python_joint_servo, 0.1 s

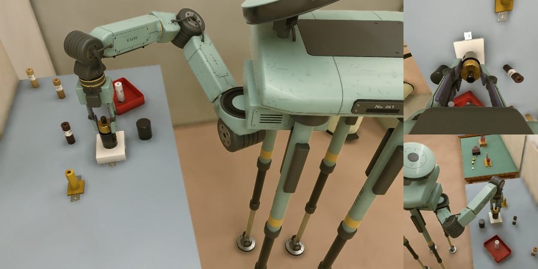R joints 62 117 -66 109 -56 101 140, 621 10 110, 0 0 -100, 99 10 0, 36. Torso joints 554. Base. Camera 318 708 767, 2 -71 -70, -100 -3 0
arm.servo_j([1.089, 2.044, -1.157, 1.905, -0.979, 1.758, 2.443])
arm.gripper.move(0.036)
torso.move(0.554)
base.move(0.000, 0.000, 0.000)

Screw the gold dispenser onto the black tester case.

arm.servo_j([1.093, 2.058, -1.163, 1.899, -0.970, 1.750, 2.744])
arm.gripper.move(0.026)
torso.move(0.552)
